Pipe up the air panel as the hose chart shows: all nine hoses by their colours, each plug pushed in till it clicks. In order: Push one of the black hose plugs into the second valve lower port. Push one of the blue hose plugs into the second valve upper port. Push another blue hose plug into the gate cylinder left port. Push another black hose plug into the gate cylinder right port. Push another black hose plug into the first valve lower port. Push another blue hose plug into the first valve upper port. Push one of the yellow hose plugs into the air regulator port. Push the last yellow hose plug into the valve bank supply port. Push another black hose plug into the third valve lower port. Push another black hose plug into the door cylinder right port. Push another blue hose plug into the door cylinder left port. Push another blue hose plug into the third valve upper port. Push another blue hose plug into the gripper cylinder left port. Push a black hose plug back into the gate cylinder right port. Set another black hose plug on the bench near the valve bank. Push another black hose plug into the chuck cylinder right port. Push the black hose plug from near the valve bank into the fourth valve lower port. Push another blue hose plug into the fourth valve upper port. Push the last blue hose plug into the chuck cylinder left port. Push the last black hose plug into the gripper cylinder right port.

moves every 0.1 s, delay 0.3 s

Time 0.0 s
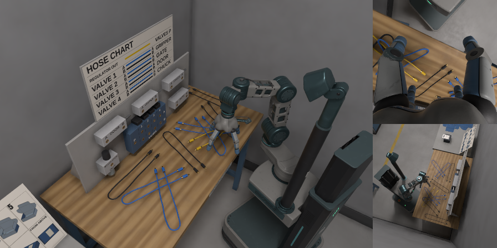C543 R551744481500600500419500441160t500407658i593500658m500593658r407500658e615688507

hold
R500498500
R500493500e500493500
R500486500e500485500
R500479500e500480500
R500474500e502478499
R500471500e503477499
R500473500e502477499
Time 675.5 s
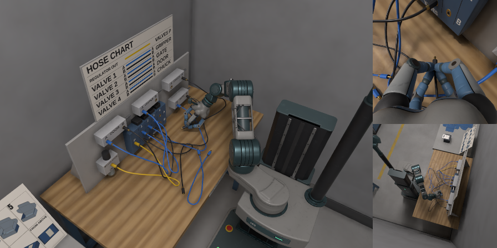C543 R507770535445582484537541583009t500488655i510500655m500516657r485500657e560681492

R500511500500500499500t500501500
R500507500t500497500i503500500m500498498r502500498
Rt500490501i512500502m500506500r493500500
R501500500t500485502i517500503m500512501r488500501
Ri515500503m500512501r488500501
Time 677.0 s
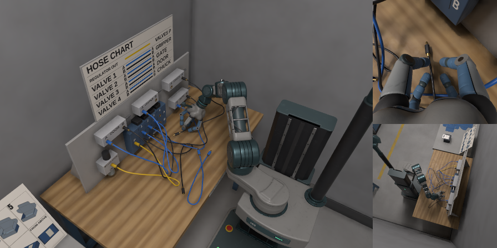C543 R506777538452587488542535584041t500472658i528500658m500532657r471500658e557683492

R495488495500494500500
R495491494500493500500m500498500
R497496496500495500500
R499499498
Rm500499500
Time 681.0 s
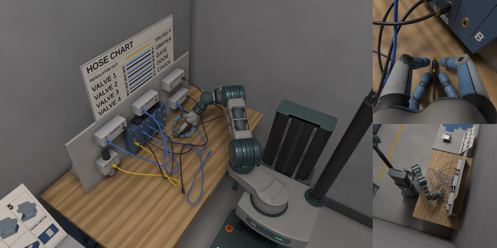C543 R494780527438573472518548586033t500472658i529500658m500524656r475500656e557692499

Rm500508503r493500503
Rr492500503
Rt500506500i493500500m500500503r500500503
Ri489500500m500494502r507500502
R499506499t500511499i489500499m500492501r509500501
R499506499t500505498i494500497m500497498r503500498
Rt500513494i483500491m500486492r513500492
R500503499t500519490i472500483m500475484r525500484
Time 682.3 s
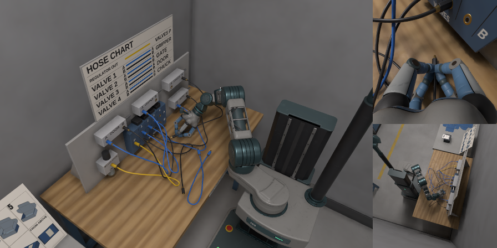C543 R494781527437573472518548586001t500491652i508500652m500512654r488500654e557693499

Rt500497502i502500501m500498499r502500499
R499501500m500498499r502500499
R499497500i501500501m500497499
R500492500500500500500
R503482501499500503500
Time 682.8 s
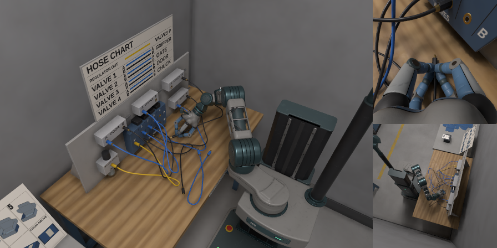C543 R494781527438573472518549586006t500489654i510500653m500514655r486500655e557693499

R507473503498500505500
R509472504497500507500
R507476503496500508500
R505486502
R502495501
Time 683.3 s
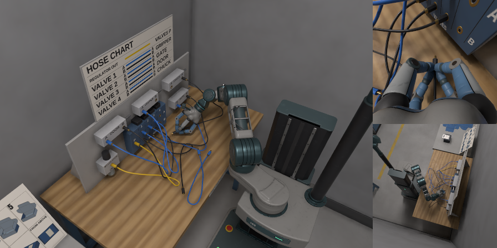C543 R496771528433568470515551584009t500487655i511500654m500515656r485500656e562690500

hold
hold
hold
hold
hold
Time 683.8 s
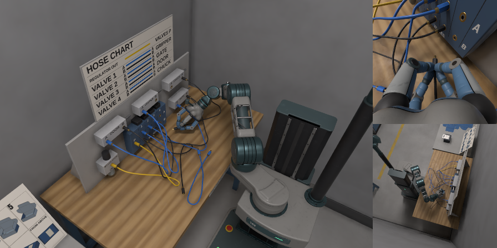C543 R498767529430565469513554583009t500487655i511500654m500515656r485500656e564691501

hold
hold
hold
hold
hold
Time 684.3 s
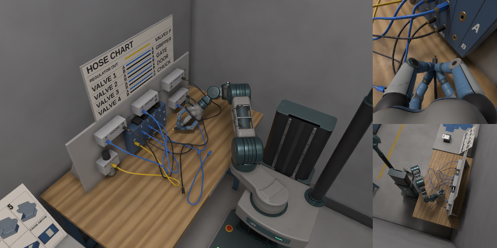C543 R497767529430565469513554583009t500487655i511500654m500515656r485500656e564691501

hold
hold
hold
hold
hold
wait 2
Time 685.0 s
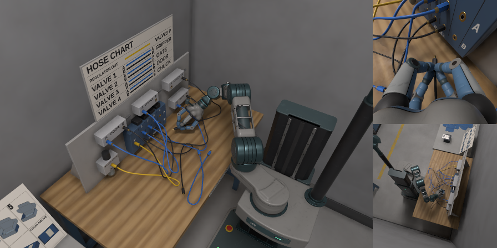C543 R497767529430565469513554583009t500487655i511500654m500515656r485500656e564691501

hold
hold
hold
hold
hold
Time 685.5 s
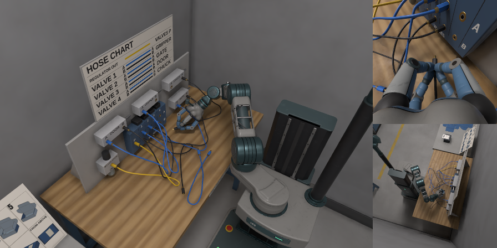C543 R497767528430565469513554583009t500487655i511500654m500515656r485500656e564691501

hold
hold
hold
hold
hold
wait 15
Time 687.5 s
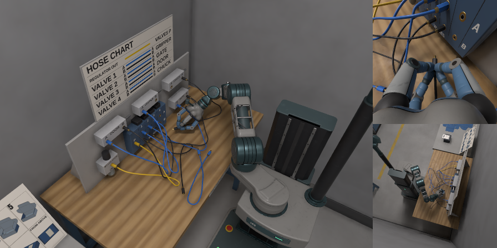C543 R497767528430565469513554583009t500487655i511500654m500515656r485500656e564691501

hold
hold
hold
hold
hold
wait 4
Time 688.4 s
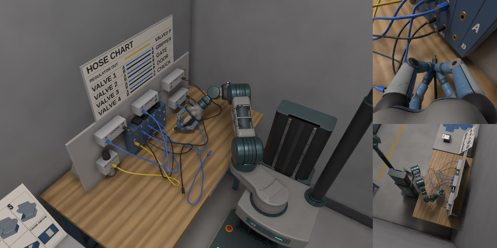C543 R497767529430565469513554583009t500487655i511500654m500515656r485500656e564691501

hold
hold
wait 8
R500499499500503501500
R500498497500506501500
R500496495500509501500
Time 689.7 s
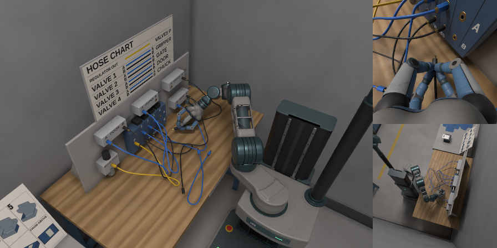C543 R497767529430565469513554583009t500487655i511500654m500515656r485500656e564691501

R499495493500513501500
R499495492500516501500
R499494491500517501500
R499494491500517502500
R499495492500517502500
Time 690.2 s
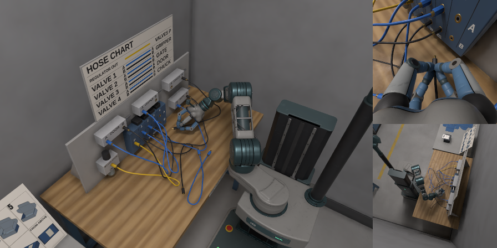C543 R497766527425563481526555580009t500487655i511500654m500515656r485500656e564682492

R497496492500517501500
R495496492500516501500
R493497493500517501500
R492498494500517501500
R490498494500517501500
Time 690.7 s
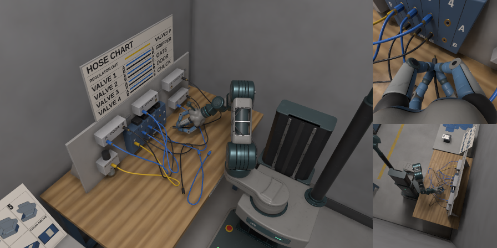C543 R495763523420560508549556566009t500487655i511500654m500515656r485500656e561672479

R489498495500517501500
R488498496501517501500
R487499497501515501500
R486501500500511501500
R485503505500507500500
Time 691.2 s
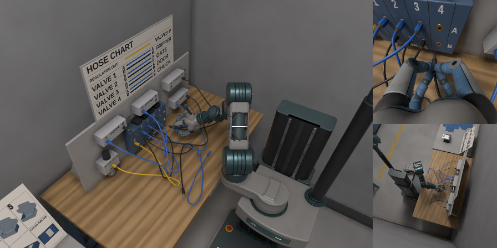C543 R491762521425558531565558550009t500487655i511500654m500515656r485500656e554667467

R487504507501504500500
R490503505
R495502502
R498500501
hold
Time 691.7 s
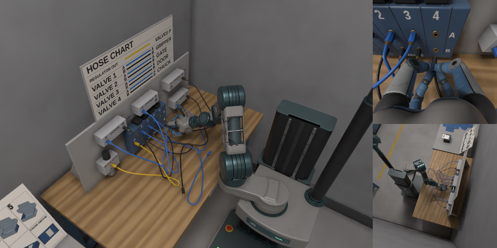C543 R484763523430557542571558540009t500487655i511500654m500515656r485500656e547668464

hold
hold
hold
R497499502499502498500
R494497504498504497500
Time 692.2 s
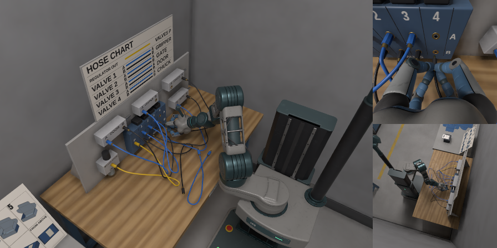C543 R483763523430557542571558540009t500487655i511500654m500515656r485500656e547668464

R493497503498503497500
R495498503499502498500
R496500503
R497501502
R497500501
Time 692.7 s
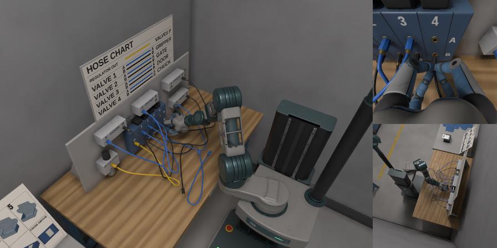C543 R481762525434561544575556536009t500487655i511500654m500515656r485500656e544666460

R498499501
R498500501
hold
hold
hold
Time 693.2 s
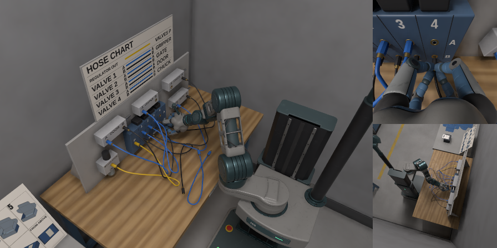C543 R480763525434561544575556536009t500487655i511500654m500515656r485500656e543667460

hold
R497500502
R495500503
R493500504
R492499505
R492499505
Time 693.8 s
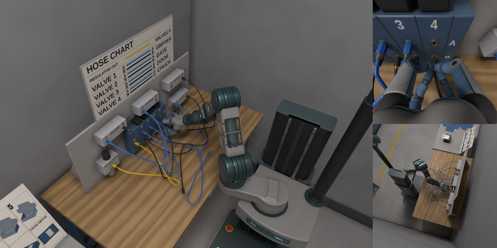C543 R479763526434561544575556535009t500487655i511500654m500515656r485500656e542667461

Rt500501499i498500499m500493497r506500497
R495500502t500502499i497500499m500492496r508500497
R496500501t500503499i496500498m500491495r509500496
R498500500t500504499i495500498m500489495r511500495
R500500499t500504498i494500497m500488494r512500494
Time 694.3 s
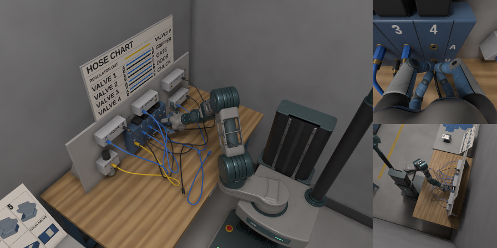C543 R477763527434561544575556535009t500487655i510500654m500516656r484500656e541668461

R501500499t500504498i493500497m500487494r513500494
Rt500505497i491500495m500486493r514500493
Rt500506497i490500495m500485492r515500492
Ri489500494m500484491r516500491
Rt500507496i488500493m500483490r518500490
R500501499500501501500t500507496i487500492m500481490r519500490
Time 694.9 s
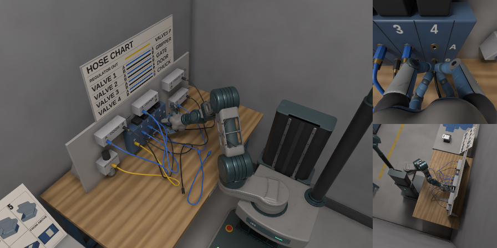C543 R477763527434561544575556536007t500489654i510500654m500515656r484500656e542668461

R500502499501501503500t500508496i486500492m500480489r520500489
R499502499502501504500t500509495i485500491m500479488r521500488
R498502501502501503500i484500490m500478487r522500487
R495501503t500510494i483500489m500477486r523500486
R492501504501500501500m500476485r524500485
R491500505t500511494i482500488m500475485r525500485
R492500504t500511493i481500487m500474483r526500483
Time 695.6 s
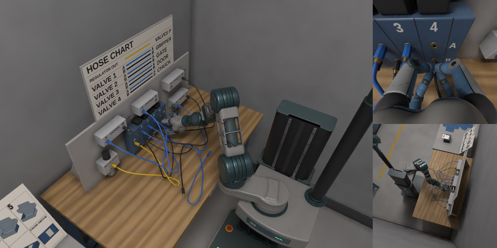C543 R477763527432557547573559535006t500490654i509500654m500515656r484500656e542669463

R494500503t500512493i480500486m500473483r527500483
R494502503t500513492i479500485m500472482r528500482
R497501502t500513492i478500485m500471481r529500481
R498501500t500514492i477500484m500471480r530500480
R499501500t500515491i476500483m500470479r531500479
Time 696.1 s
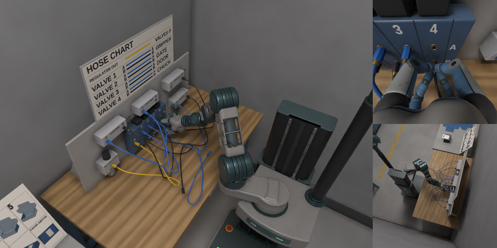C543 R476763528432556547573559536005t500490653i508500653m500515656r485500656e541670463

Ri475500482m500469478r531500478
Rt500516489i474500480m500468477r532500477
Rt500517489i473500480m500467476r533500476
Ri474500480
R499501500t500509494i483500488m500477485r523500485
Rt500494501i503500499m500497496r503500496
R500501499t500483504i518500504m500512501r489500501
Rt500481505i521500505m500515502r486500502
R500499500t500486503i519500504m500515502r486500502
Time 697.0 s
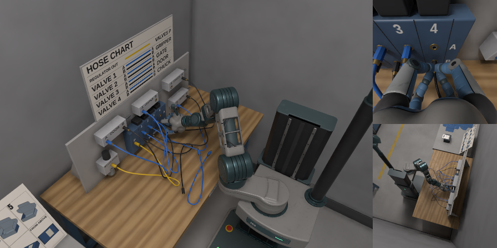C543 R477763527431555547572559536007t500489653i509500653m500515656r484500656e542670463

R500497500t500493501i508500501m500507501r493500501
R502495499500499499500t500496500i502500500m500501500r499500500
R506493496i499500500
R515487493499499499500t500499500
R523482489499500498500t500502500
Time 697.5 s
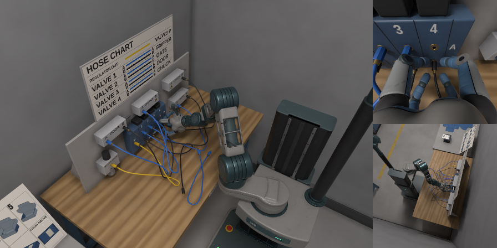C543 R477762527431556546572559536041t500470658i530500657m500530657r471500657e542669462

R531479485499504498500
R534479479499508499500t500502500
R533483475499512499500
R531487473499515499500
R530490471500517500500
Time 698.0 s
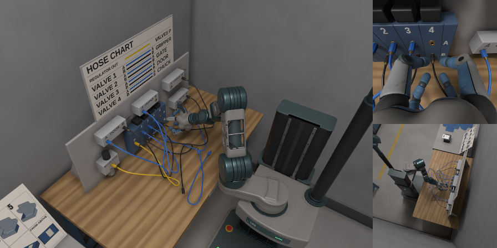C543 R492752519436558551576558530038t500471658i529500658m500529657r472500657e549660450

R530493471500519500500e499492441
R529496472500519499500e497496442
R527500473500519499500e498498449
R527513477500520499500e497501468
R525527481500520500500e491507489
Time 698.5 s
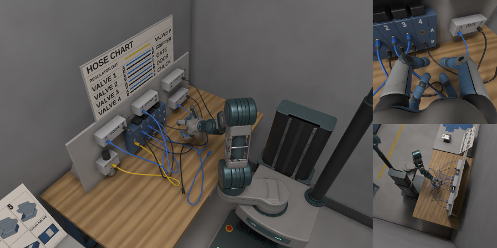C543 R508748504455558568582558505038t500471658i529500657m500529657r472500657e550654421

R523535483501519500500e485513502
R522537484501518499500
R518532487501515499500
R513524491501512499500
R507513495501508499500
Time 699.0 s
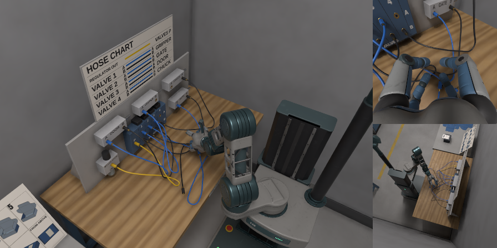C543 R521764495479558579578558478038t500471658i529500657m500529657r472500657e544658416

hold
R501501500
hold
hold
hold
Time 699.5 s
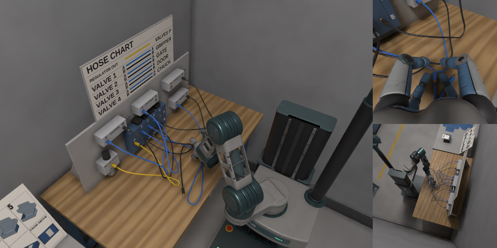C543 R523768493487558581576558471038t500471658i529500657m500529657r472500657e537664418

R500508501
R500516502500499500500
R500520502
R500520502500499500500
R500516500
R500511500
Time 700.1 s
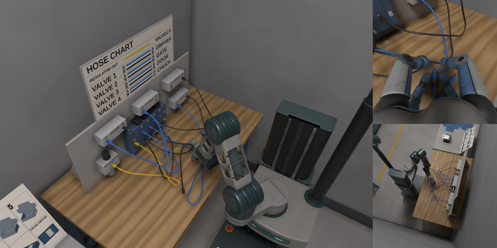C543 R524773493487558581577558472038t500471658i529500657m500529657r472500657e534668423

R500507500
R500507500
Rr499500501e512509486
R500506500m500504502
Rm500506503r495500503
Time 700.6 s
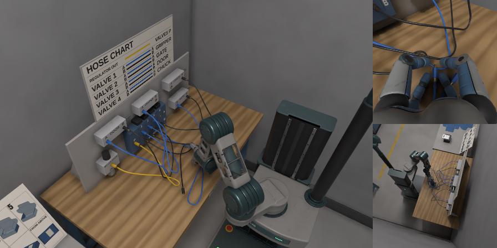C543 R523779494486557581577558473035t500471658i529500657m500526656r473500656e531673427

Rt500506500i494500500m500499502r502500502
Rt500504499i496500499m500500501r500500501
R501506501t500509497i486500495m500489496r510500496
R500506501t500516492i475500487m500478488r522500488
Rt500522488i467500479m500468480r532500480
